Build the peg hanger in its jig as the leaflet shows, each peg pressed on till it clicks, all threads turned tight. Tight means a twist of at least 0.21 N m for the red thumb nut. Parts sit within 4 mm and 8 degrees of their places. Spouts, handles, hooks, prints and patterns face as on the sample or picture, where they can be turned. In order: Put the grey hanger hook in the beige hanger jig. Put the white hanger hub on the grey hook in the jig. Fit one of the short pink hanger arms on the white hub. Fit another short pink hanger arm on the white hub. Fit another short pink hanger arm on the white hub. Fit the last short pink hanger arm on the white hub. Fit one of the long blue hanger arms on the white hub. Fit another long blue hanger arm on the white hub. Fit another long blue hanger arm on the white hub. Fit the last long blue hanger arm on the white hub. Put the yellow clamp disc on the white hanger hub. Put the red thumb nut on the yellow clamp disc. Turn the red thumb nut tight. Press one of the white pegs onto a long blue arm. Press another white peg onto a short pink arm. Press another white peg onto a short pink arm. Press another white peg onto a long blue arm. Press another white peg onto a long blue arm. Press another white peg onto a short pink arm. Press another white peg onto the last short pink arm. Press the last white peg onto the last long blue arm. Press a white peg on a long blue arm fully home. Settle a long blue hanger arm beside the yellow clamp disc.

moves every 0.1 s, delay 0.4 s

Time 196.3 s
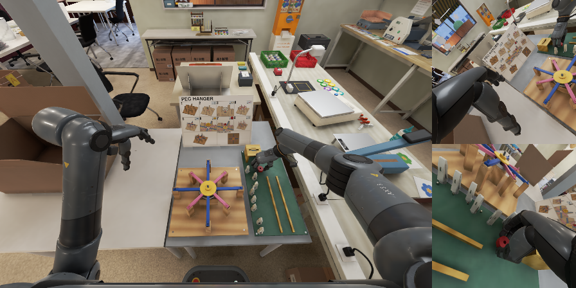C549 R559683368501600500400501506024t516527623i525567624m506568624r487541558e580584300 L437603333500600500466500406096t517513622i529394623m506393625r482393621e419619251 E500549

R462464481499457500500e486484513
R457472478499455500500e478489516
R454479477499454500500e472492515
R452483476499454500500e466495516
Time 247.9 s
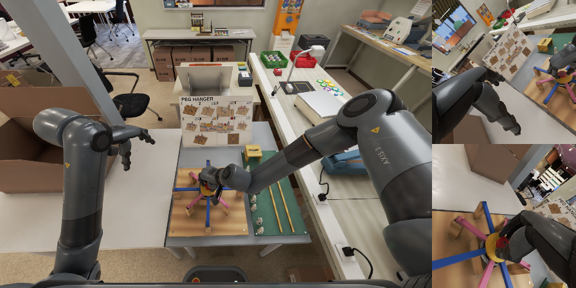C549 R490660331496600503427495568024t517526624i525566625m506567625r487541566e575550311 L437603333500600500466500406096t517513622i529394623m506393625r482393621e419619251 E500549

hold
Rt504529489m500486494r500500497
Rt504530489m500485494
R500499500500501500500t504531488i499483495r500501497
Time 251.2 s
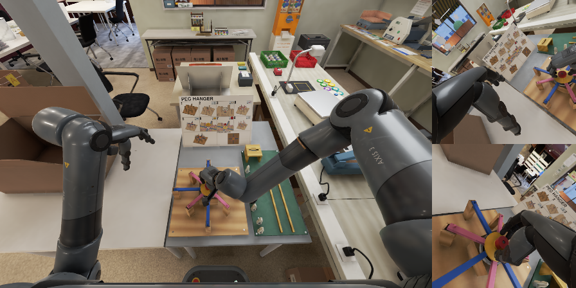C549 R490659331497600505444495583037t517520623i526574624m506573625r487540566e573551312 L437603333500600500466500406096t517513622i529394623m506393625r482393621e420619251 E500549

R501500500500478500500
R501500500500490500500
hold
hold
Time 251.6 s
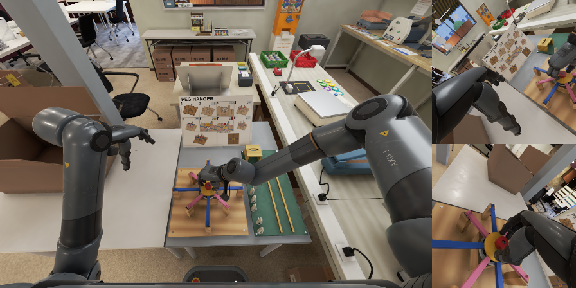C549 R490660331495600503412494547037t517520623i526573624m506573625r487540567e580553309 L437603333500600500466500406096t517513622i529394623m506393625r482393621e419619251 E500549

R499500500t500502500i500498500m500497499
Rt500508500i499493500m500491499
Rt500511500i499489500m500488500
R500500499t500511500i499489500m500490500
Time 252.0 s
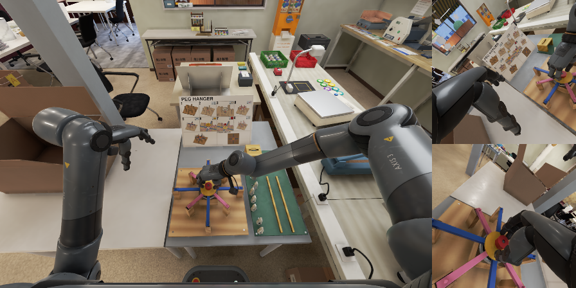C549 R491660331495600502403495523037t517520623i526573624m506573625r487540567e582556308 L437603333500600500466500406096t517513622i529394623m506393625r482393621e419619251 E500549

Rt501506499i500498500m500498499
Rt503526491i499490496m500490494r500500498
Rt506542480i499481492m500481490r500500497
Rt504537483i499482493m500482491
Rt504533486m500481492r500500497
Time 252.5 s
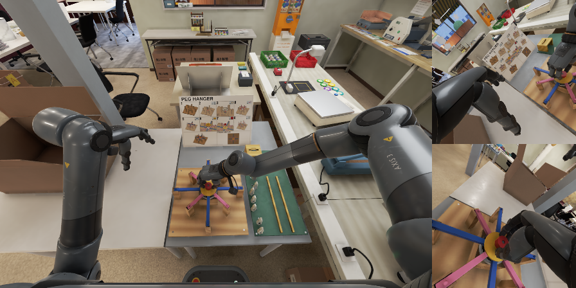C549 R491659331495600502403495523025t517525624i525566625m506566626r487540567e582556308 L437603333500600500466500406096t517513622i529394623m506393625r482393621e419619251 E500549

Rr500500497
R499500500500501500500
R499500500500507500500i499482494r500500497
R499500500500515500500
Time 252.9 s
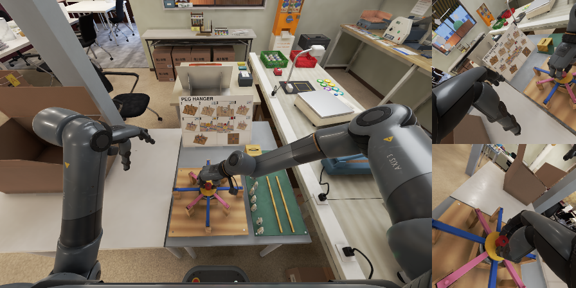C549 R491660331495600501403495524022t517528623i525567624m506566624r487540564e582556308 L437603333500600500466500406096t517513622i529394623m506393625r482393621e419619251 E500549

R499500500500519500500
R500500500500521500500t507538482i498481493m500479490r500501497e487488506
R500500500501521500500t509542479i498480492m500476488
R501500500501519500500t512546476i498478492m500474487
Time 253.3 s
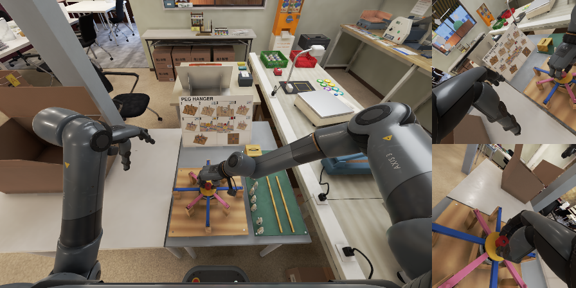C549 R490660331495600502405495530022t516528623i525566624m506566624r487541560e581555308 L436603333500600500466500406096t517513622i529394623m506393625r482393621e419619251 E500549

R501500501500514500500t514546476r500501499e491495503
R501500500500500500500t517546475i498480492
R501500500r500501499
hold
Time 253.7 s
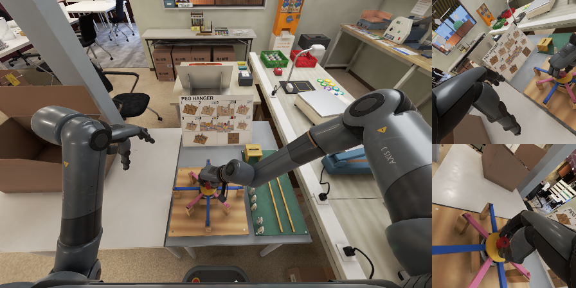C549 R490659331496600504418494556021t509528622i525564624m506567625r487541557e577550310 L437602333500600500466500406096t517513622i529394623m506393625r482393621e420619251 E500549

hold
Rt518546475
hold
R500500500500497500500
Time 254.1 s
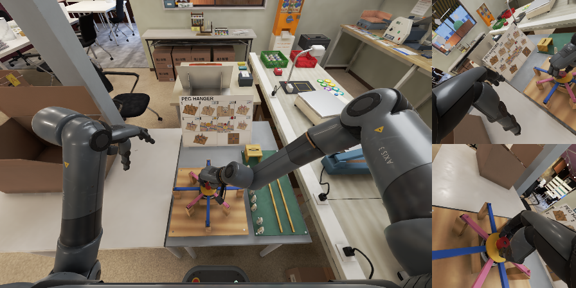C549 R490659331495600504419494559020t509528622i525563624m506567625r486542556e576550311 L437602333500600500466500406096t517513622i529394623m506393625r482393621e419619251 E500549

R499500500500492500500
R499500499500492500500
R499500499500496500500t515546476
Rt507524492i499490497m500487495
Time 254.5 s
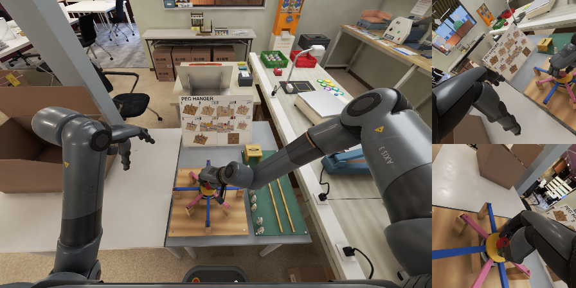C549 R490659331496600504419494558021t512528623i525563624m506567625r486543556e576550311 L437602333500600500466500406096t517513622i529394623m506393625r482393621e420619251 E500549

Rt498500500i500499500m500500501
R499500500t498499500i500501500m500501500
Rt499499500i500502500m500502500
Rt500499499m500502499
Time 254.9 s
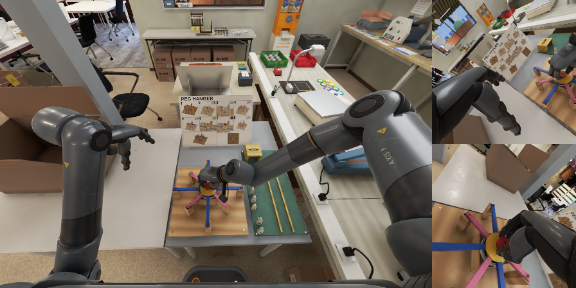C549 R490659330496600504413494550021t516528623i525564624m506566625r486543556e577550310 L436602333500600500466500406096t517513622i529394623m506393625r482393621e419619251 E500549

Rt500498500i500503500m500503500
Rt502492500i501510500m500508500r500499504
Rt503493500m500506500r500497506
Rt503496500i501506500m500503499r500498508
Rt502500500i500501500
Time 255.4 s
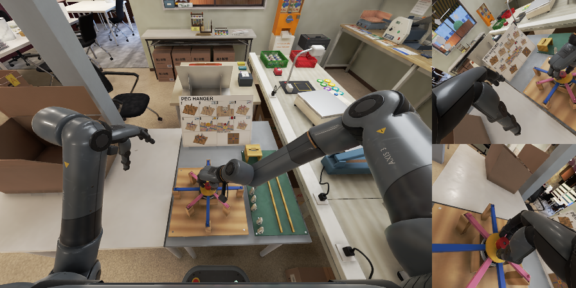C549 R490659331495600503414494550026t513525623i525565624m506569625r486543556e577550310 L437602333500600500466500406096t517513622i529394623m506393625r482393621e419619251 E500549

R500494499m500499500r500500504
R500484499r500500503
R509477499t500501500
R524476497501501500500
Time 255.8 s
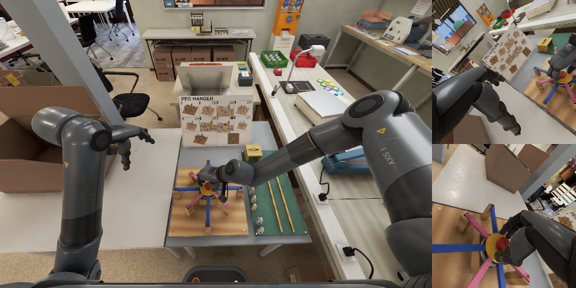C549 R490659331495600503414494550041t516518623i526575624m506575625r487540562e577551310 L437602333500600500466500406096t517513622i529394623m506393625r482393621e419619251 E500549

R542482495501504502500
R557493493501507503500e557500468
R566503491501509504500e561512457
R567510491502510504500e561521447
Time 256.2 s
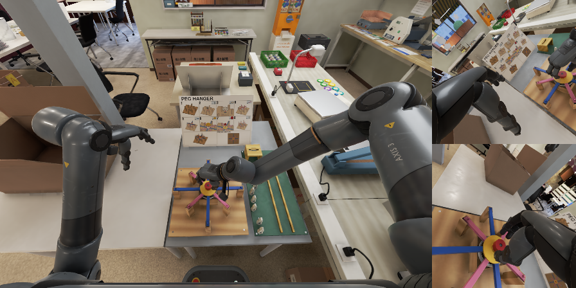C549 R491654330495600504414494550039t517519623i526574624m506574625r487540566e579545309 L437602333500600500466500406096t517513622i529394623m506393625r482393621e420619251 E500549

R563516492502510504500t500506500i499495500m500494500e553527442 Le500500499
R557522492502509503500t500511500i499489500m500488500e541530442
R546527494502507502500t500511500i499489500e527531453
R532529496501505502500t501505499i500498500m500498499e516531464
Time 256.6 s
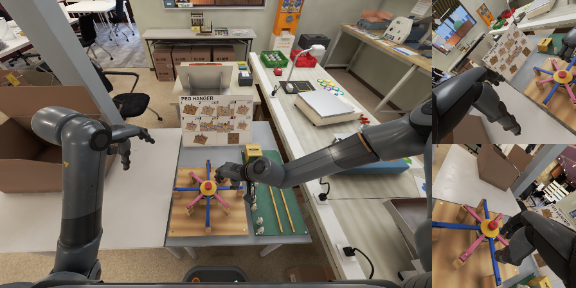C549 R509649328493600506418491556039t517519623i526574624m506574625r487540567e601544297 L437602333500600500466500406096t517513622i529394623m506393625r482393621e419619251 E500549

R520528498501503501500t502520494i499491497m500491496r500500498e507530476
R510524499t500501500i500498500m500498500r500500501e502526485
R503517499t499499501r500500501e500519491
R500510499t500506498i500496499m500496499r500500499e499513495
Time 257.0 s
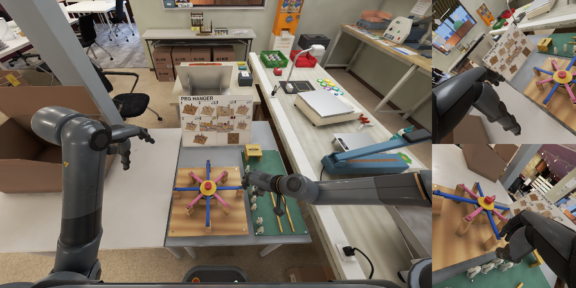C549 R536657325488599511428484567021t517528623i525565624m506565625r487540567e619556274 L436602333500600500466500406096t517513622i529394623m506393625r482393621e419619252 E500549

R500505500t500497502i500501501m500501501r500501500e499507498
Rt501510497i500495499m500495498r500500499e499503500
Rt500493502i500503501m500504501r500500501
R499500500m500503501
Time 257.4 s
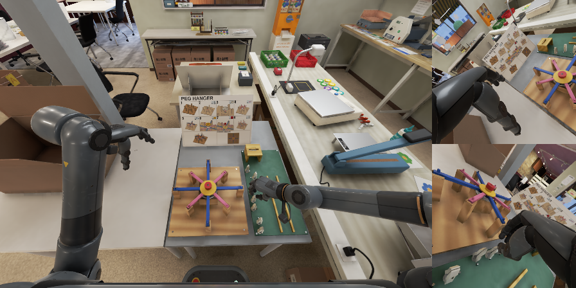C549 R542667324487598512430483569010t517535622i525562624m506561624r487540567e621566266 L437602333500600500466500406096t517513622i529394623m506393625r482393621e419619251 E500549

hold
hold
hold
R499502501500499500500e500509493
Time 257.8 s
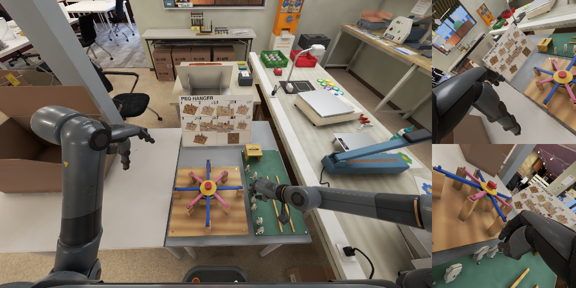C549 R542669325488598512430483569003t517539621i525559624m506558623r487540566e620568265 L437602333500600500466500406096t517513622i529394623m506393625r482393621e419619251 E500549

R499505501e500517486
R500509500499499500500e499521483
R501511500e498520485
R501510500e497518488
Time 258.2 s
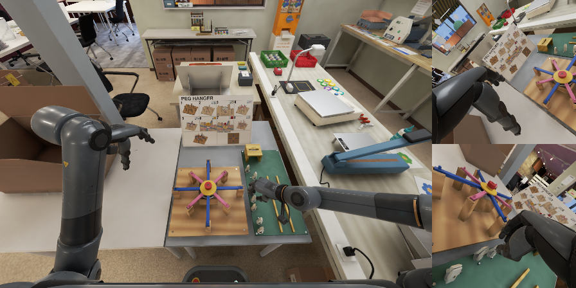C549 R542669325487598512430482569014t517532623i525562624m506562625r487540567e620568266 L437602333500600500466500406096t517513622i529394623m506393625r482393621e419619251 E500549

R500508500t500502500i500498500m500497500e497513491
R500506500t500504500i500496500m500495500e498508495
Rm500495500e499504498
Rt500504500i500496500m500495500
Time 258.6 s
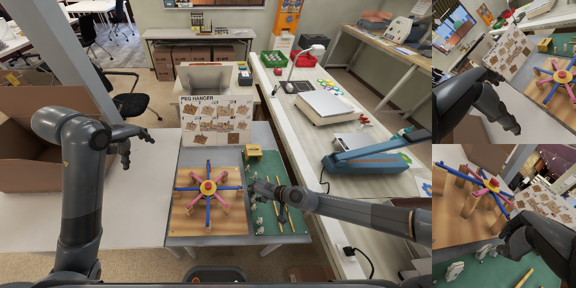C549 R541672325487599511429483568014t517532623i525562624m506562625r487540567e620576260 L437602333500600500466500406096t517513622i529394623m506393625r482393621e419619252 E500549

Rt500499500i500496500m500500499
Ri500496500m500500499
Ri500496500
hold
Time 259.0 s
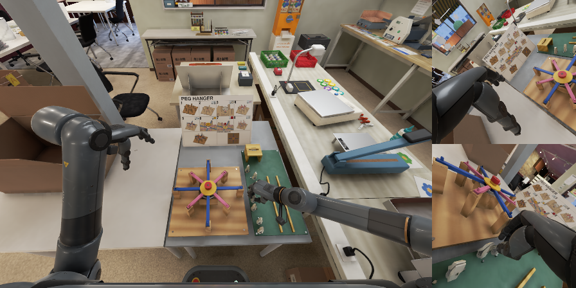C549 R541675325487599511429483569008t517534623i525559624m506559625r487540567e619580257 L437602333500600500466500406096t517513622i529394623m506393625r482393621e419619251 E500549

Rt501518494i499493497m500492496r500500499
Rt504534485i499485493m500484492r500500497
Rt506543475i498480489m500478488
Rt506539476i499482490m500477487r500500497
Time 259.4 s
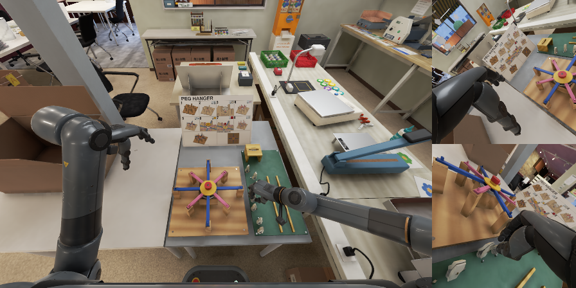C549 R541675325487599511429483568007t517533623i524554625m506559624r487540567e619580257 L437602333500600500466500406096t517513622i529394623m506393625r482393621e419619251 E500549

Rm500476486r500500497
Rt506537477i499482490m500475485r500500497
Rm500474485r500500497
Rt506538477r500500497
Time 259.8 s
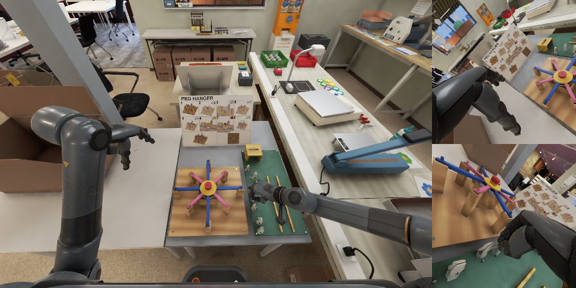C549 R541675325487599511429483569000t517539622i524550623m506558624r487540564e619580257 L437602333500600500466500406096t517513622i529394623m506393625r482393621e419619251 E500549

R500499500
R500491500t507538477i499481490r500501497
R499479500
R497466500500497500500
R494456501500494500500m500473484r500501499
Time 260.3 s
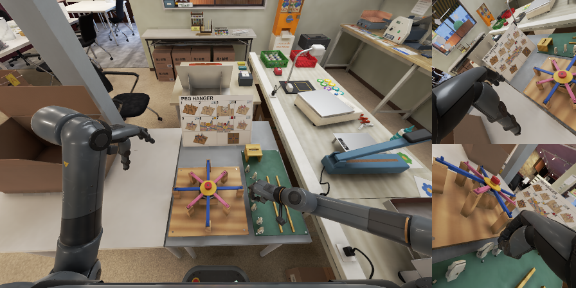C549 R541675325487599511429483569000t517540622i524549623m506559625r487540560e619580257 L437602333500600500466500406096t517513622i529394623m506393625r482393621e419619251 E500549

R483449500500485500500
R472445502500477500500
R458452502499471500500
R446462505499469501500
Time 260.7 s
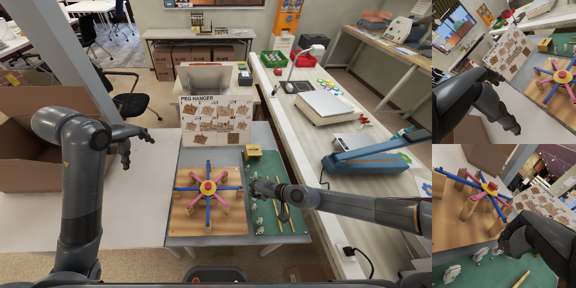C549 R541669325487599512429483568000t517540622i524549623m506559625r487541557e621570263 L436602333500600500466500406096t517513622i529394623m506393625r482393621e419619251 E500549

R437477506499469501500
R434488506500469501500
R432496505500469501500
R431500505499469500500
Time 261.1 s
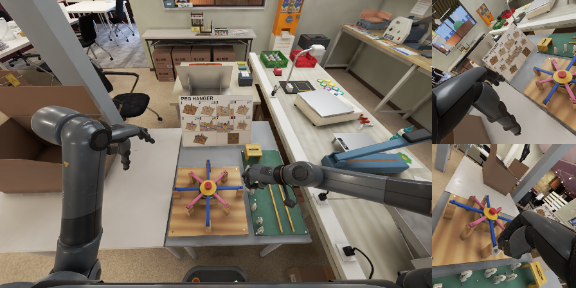C549 R530645326485599507411483543000t517540622i524549623m506558625r487542557e621563266 L436602334500600500466500406096t517513622i529394623m506393625r482393621e419619252 E500549

R431502505499470500500
R431502505500470500500
R434504504500472501500
R439506503500476501500
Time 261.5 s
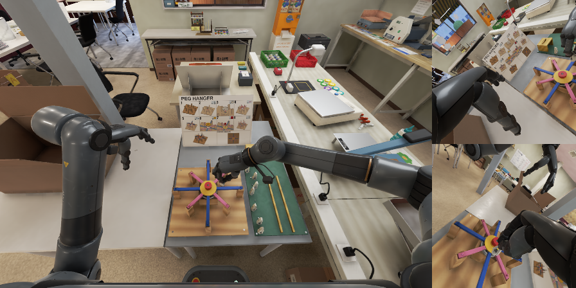C549 R502639327482598499402482499000t517540622i524549623m506558625r487542557e606573286 L437602333500600500466500406096t517513622i529394623m506393625r482393621e419619251 E500549

R450509502500484500500
R461510502501492500500
R475512502501497500500t507538478m500473483r500501500
R488513501
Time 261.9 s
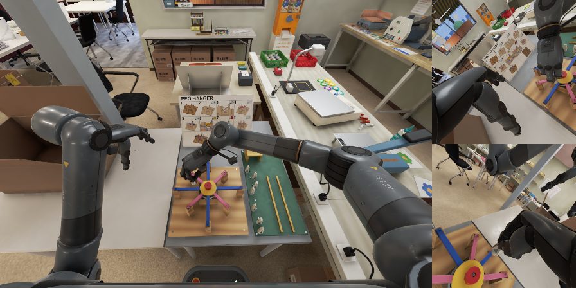C549 R477639329484598491410482461000t517540622i524549623m506558625r487542557e573580304 L437602333500600500466500406096t517513622i529394623m506393625r482393621e419619251 E500549

R496511501
R499508501
R500504501
hold
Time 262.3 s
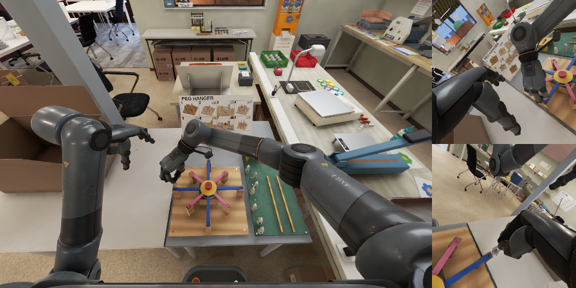C549 R456644330486598487420481443000t517540622i524549623m506558625r486542557e549582306 L437602333500600500466500406096t517513622i529394623m506393625r482393621e420619251 E500549

hold
hold
hold
Rm500472482
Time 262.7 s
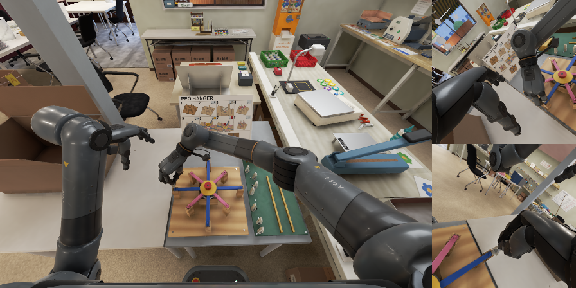C549 R455648330486598487420482443000t517540622i524549623m506558625r486543557e546583305 L437602333500600500466500406096t517513622i529394623m506393625r482393621e419619251 E500549

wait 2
R503503499498501501500
R505505498496502502500
R504506499
R501505500498501501500
R498503500499500500500
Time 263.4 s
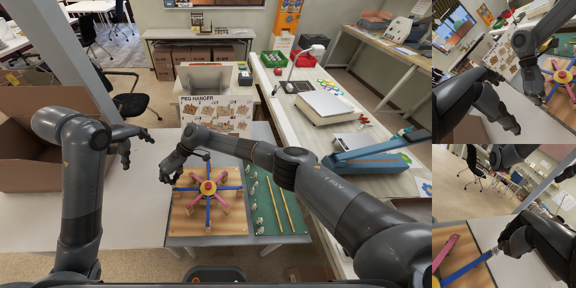C549 R455648330486598487420482443000t517540622i524549623m506558625r486543557e546583305 L437602333500600500466500406096t517513622i529394623m506393625r482393621e419619251 E500549

R497502499
R499501498
R502501497
R504501499
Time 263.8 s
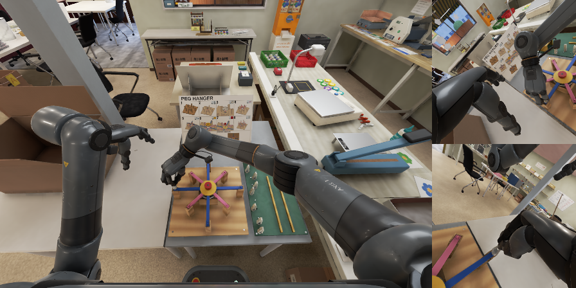C549 R456650330484597484419478445000t517540622i524549623m506558625r486543557e547585304 L436602333500600500466500406096t517513622i529394623m506393625r482393621e419619251 E500549

R504501502
R501501503
R498501503
R497501501
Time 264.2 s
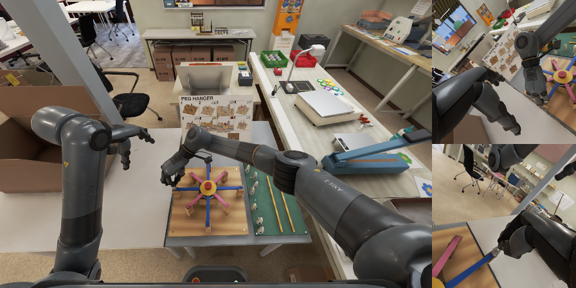C549 R456650329484597484419478445000t517540622i524549623m506558625r486543557e547585304 L437602333500600500466500406096t517513622i529394623m506393625r482393621e419619251 E500549

R497502498
R499505498
R501507499
hold
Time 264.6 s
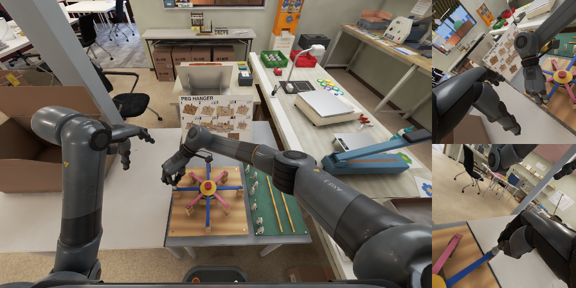C549 R456650330484597483419478445000t517540622i524548623m506558625r486543557e546585304 L437602333500600500466500406096t517513622i529394623m506393625r482393621e419619251 E500549

R501506500
hold
hold
hold
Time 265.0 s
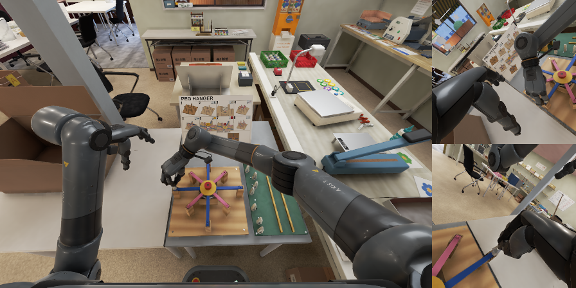C549 R455651330484597483419477445000t517540622i524549623m506558625r486543557e546586304 L436602333500600500466500406096t517513622i529394623m506393625r482393621e419619252 E500549

Rm500472481
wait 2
R501512501
R501518501
R501517501t507541474m500476486
R501512501
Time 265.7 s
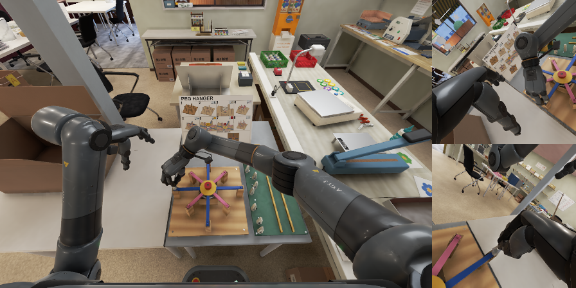C549 R456651330484597484419477445000t517540622i524549623m506558625r486543557e546586304 L436602333500600500466500406096t517513622i529394623m506393625r482393621e419619252 E500549

R501509501
R500505501
R500501500
R500498500
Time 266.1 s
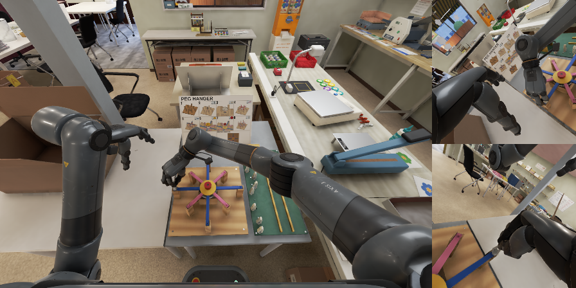C549 R455652330483597483420477445000t517540622i524549623m506558624r486543557e544586304 L436602334500600500466500406096t517513622i529394623m506393625r482393621e419619252 E500549

R500498500
hold
hold
hold
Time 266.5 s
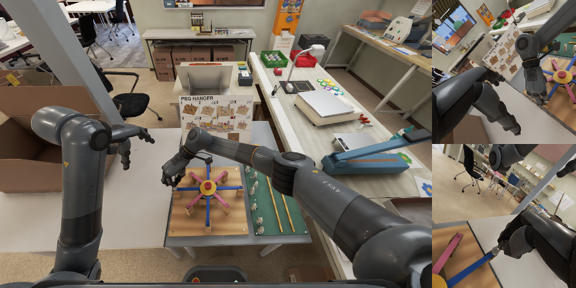C549 R456652330484597484419478445000t517540622i524549623m506559625r486543557e546586303 L437602333500600500466500406096t517513622i529394623m506393625r482393621e419619251 E500549

hold
Rt503522490i499490495m500486494
R499501500t500501500i500499500m500499500
Rt500499500i500501500m500501500
Rt500499500i500502500m500501500
Rt500499499m500502499
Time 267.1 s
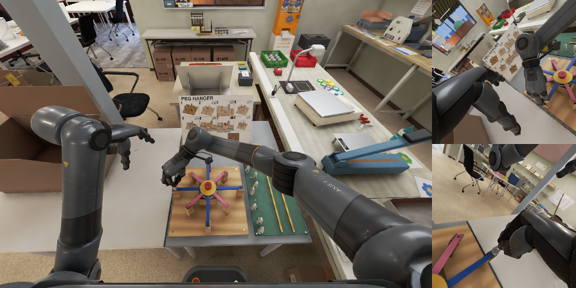C549 R456652330484597483419478445000t517540622i524549623m506559625r486543557e546586303 L437602333500600500466500406096t517513622i529394623m506393625r482393621e419619251 E500549

R500499500t500498499i500503500m500502499
R500490500t500492500i501513501m500507499r500499504
R503481501t500490501i501514501r500498506
R514477503500501500500t500493501i501510501m500504500r500497507
R527479507500504500500t500497501m500499500r500498506
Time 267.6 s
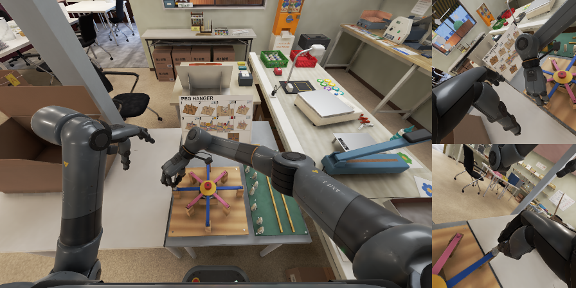C549 R456652330484597483419478445003t517537623i524551623m506561626r486543557e546586303 L437602333500600500466500406096t517513622i529394623m506393625r482393621e419619251 E500549

R544489511500513500500
R556500514501522500500r500500503
R563508515501528500500i500501500m500499500
R564512515501531500500t500503500i500498500m500497500
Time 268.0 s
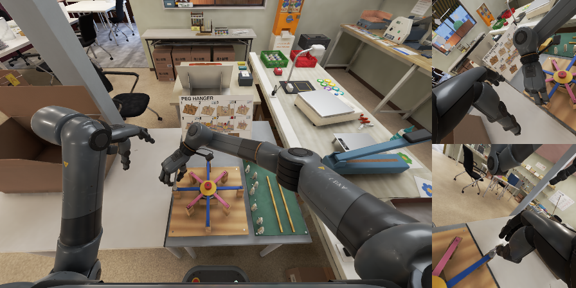C549 R458645330484597484419478446021t517529623i525564624m506568625r487541562e551583305 L437602333500600500466500406096t517513622i529394623m506393625r482393621e420619251 E500549

R562515515501532499500t500505499i500499500m500498499
R561516515500533499500t502519494i499491497m500491496r500500498
R561516516500533499500t500502500i500499500m500499500r500501500
R562516516501533498500t502515495i499492498m500492498r500500498
